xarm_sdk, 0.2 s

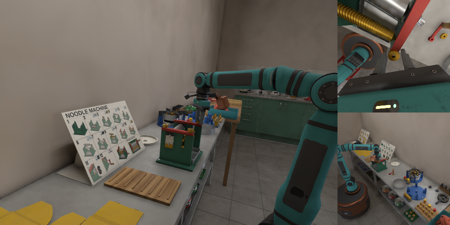R 468 -267 195, 0 1 -100, 59 -81 0, 38. Base. Camera 333 782 455, 28 -94 -21, -95 -31 8
arm.set_servo_cartesian([467.9, -266.9, 194.7, -179.7, -0.1, 36.3])
arm.set_gripper_position(295)
base.move(0.0, 0.0, 0.0)

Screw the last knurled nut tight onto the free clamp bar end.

arm.set_servo_cartesian([467.8, -267.1, 200.1, -179.8, -0.1, 36.1])
base.move(0.0, 0.1, 0.0)
